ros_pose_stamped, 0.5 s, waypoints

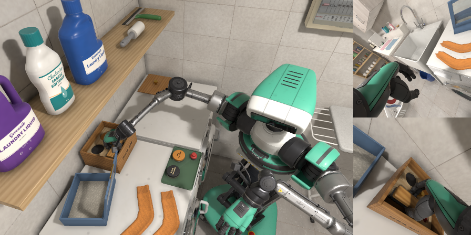R 591 -507 90, -12 -8 -99, 56 -83 0, 32, tips 15 24 125, 24 71 125, 7 71 126, -10 42 56, -22 42 51. L 491 135 223, 10 0 -100, -100 -1 -10, 29, tips 15 -25 125, 23 -69 125, 6 -69 125, -10 -40 67, -21 -39 59. Base. Camera 819 273 1043, -45 -56 -70, -78 63 0
right_pose: {position: {x: 0.5907, y: -0.5070, z: 0.0902}, orientation: {x: 0.953, y: 0.293, z: -0.072, w: 0.023}}
right_gripper: {position: 0.0321}
right_thumb: {thumb_x: 0.0149, thumb_y: 0.0236, thumb_z: 0.1245}
right_index: {index_x: 0.0240, index_y: 0.0706, index_z: 0.1253}
right_middle: {middle_x: 0.0067, middle_y: 0.0709, middle_z: 0.1256}
right_ring: {ring_x: -0.0103, ring_y: 0.0421, ring_z: 0.0564}
right_little: {little_x: -0.0218, little_y: 0.0415, little_z: 0.0515}
left_pose: {position: {x: 0.4914, y: 0.1349, z: 0.2227}, orientation: {x: -0.710, y: 0.703, z: -0.036, w: 0.032}}
left_gripper: {position: 0.0293}
left_thumb: {thumb_x: 0.0152, thumb_y: -0.0247, thumb_z: 0.1247}
left_index: {index_x: 0.0234, index_y: -0.0686, index_z: 0.1251}
left_middle: {middle_x: 0.0063, middle_y: -0.0694, middle_z: 0.1251}
left_ring: {ring_x: -0.0102, ring_y: -0.0403, ring_z: 0.0666}
left_little: {little_x: -0.0213, little_y: -0.0393, little_z: 0.0592}
base: {forward: 0.0000, left: 0.0000, turn_left: 0.000}

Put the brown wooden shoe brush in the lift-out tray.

right_pose: {position: {x: 0.5912, y: -0.5077, z: 0.0918}, orientation: {x: 0.953, y: 0.293, z: -0.072, w: 0.025}}
right_gripper: {position: 0.0407}
right_thumb: {thumb_x: 0.0150, thumb_y: 0.0187, thumb_z: 0.1245}
right_index: {index_x: 0.0240, index_y: 0.0748, index_z: 0.1254}
right_middle: {middle_x: 0.0067, middle_y: 0.0750, middle_z: 0.1257}
right_ring: {ring_x: -0.0105, ring_y: 0.0424, ring_z: 0.0561}
right_little: {little_x: -0.0213, little_y: 0.0411, little_z: 0.0521}
left_pose: {position: {x: 0.4911, y: 0.1353, z: 0.2229}, orientation: {x: -0.710, y: 0.703, z: -0.036, w: 0.032}}
left_gripper: {position: 0.0290}
left_thumb: {thumb_x: 0.0150, thumb_y: -0.0241, thumb_z: 0.1249}
left_middle: {middle_x: 0.0058, middle_y: -0.0694, middle_z: 0.1254}
left_ring: {ring_x: -0.0103, ring_y: -0.0399, ring_z: 0.0658}
left_little: {little_x: -0.0211, little_y: -0.0392, little_z: 0.0593}
